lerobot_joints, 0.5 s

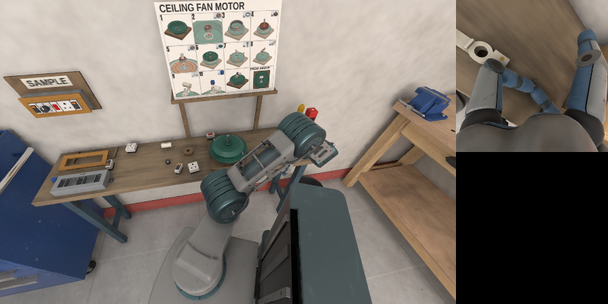R joints 104 39 50 93 -43 23 36, -190 -596 -5, 32 -55 -77, -90 -43 -7, 0, tips 0 -9 128, 108 0 150, 0 10 128, -106 0 152. Torso joints 517. Base. Head -78 48. Camera -44 85 708, 14 -66 -74, -98 -21 0
{"j1.pos": 103.7, "j2.pos": 38.5, "j3.pos": 49.9, "j4.pos": 93.4, "j5.pos": -43.1, "j6.pos": 23.3, "j7.pos": 36.4, "grip.pos": 0, "thumb_x.pos": 0.0, "thumb_y.pos": -9.4, "thumb_z.pos": 128.1, "index_x.pos": 107.5, "index_y.pos": 0.0, "index_z.pos": 150.3, "middle_x.pos": 0.0, "middle_y.pos": 10.0, "middle_z.pos": 128.2, "ring_x.pos": -106.0, "ring_y.pos": 0.0, "ring_z.pos": 151.6, "t1.pos": 516.5, "forward.pos": 0.0, "left.pos": 0.0, "turn_left.pos": 0.0, "pan.pos": -77.9, "tilt.pos": 47.6}

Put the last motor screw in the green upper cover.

{"j1.pos": 103.7, "j2.pos": 38.6, "j3.pos": 49.1, "j4.pos": 93.6, "j5.pos": -43.4, "j6.pos": 23.8, "j7.pos": 36.9, "grip.pos": 0, "thumb_x.pos": 0.0, "thumb_y.pos": -6.7, "thumb_z.pos": 125.5, "index_x.pos": 102.6, "index_y.pos": 0.0, "index_z.pos": 153.9, "middle_x.pos": 0.0, "middle_y.pos": 5.6, "middle_z.pos": 124.3, "ring_x.pos": -102.1, "ring_y.pos": 0.0, "ring_z.pos": 154.0, "t1.pos": 516.5, "forward.pos": -0.2, "left.pos": 0.0, "turn_left.pos": 0.0, "pan.pos": -77.8, "tilt.pos": 47.6}
